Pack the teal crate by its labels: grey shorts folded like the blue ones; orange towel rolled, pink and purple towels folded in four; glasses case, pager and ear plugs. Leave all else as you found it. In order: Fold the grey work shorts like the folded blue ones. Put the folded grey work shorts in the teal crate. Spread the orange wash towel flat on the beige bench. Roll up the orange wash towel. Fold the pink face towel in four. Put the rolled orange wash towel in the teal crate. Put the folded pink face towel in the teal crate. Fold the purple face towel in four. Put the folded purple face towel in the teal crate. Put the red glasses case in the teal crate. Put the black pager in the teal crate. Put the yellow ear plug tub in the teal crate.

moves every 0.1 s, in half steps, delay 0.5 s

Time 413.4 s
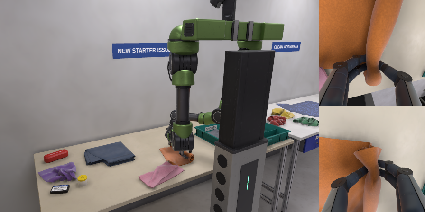C516 R529688650531593518580465548016t500485644i512518647m488518647e594610599 L545688610531594518581465548011t500515644i512486645m488487645e526615511

R494506492515500476500 L492506494515500476500
R494504494513500480500 L494504494513500480500
hold
L500502498
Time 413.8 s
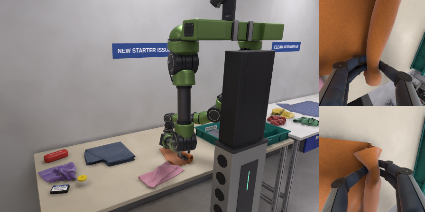C516 R527689650546584527573446543015t500486644i512518647m488518647e585607600 L544689609546584527573446543011t500515644i512486645m488487645e527615512

R502498498502500498500
hold
hold
hold
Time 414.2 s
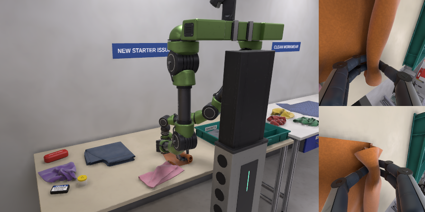C516 R526690649556576533566435539015t500486643i512518647m488518647e578604601 L543690609556576533566435539011t500515644i512486645m488487645e528615514

hold
hold
L504500498
hold
hold
